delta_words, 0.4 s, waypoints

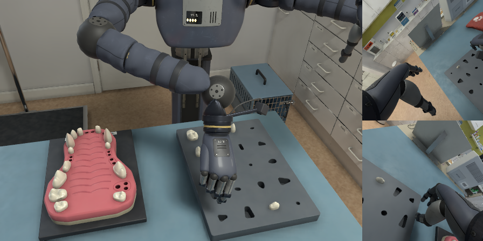R 95 593 486, -11 99 -1, 14 0 -99, 20, tips 14 23 125, 15 71 125, 6 44 74, -10 40 66, -21 39 59. L 382 358 621, 0 100 0, -8 0 100, 96, tips 15 12 123, 21 -106 124, 4 -106 125, -13 -107 122, -28 -104 102. Base. Camera 682, 1 63 78, 100 -2 0

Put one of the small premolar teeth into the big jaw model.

R right 140 down 14 tipaway 1 ccw 8 tipright 6 open 1t500500500i500500500m500500500r500500500l500500499 L right 0 B500500500
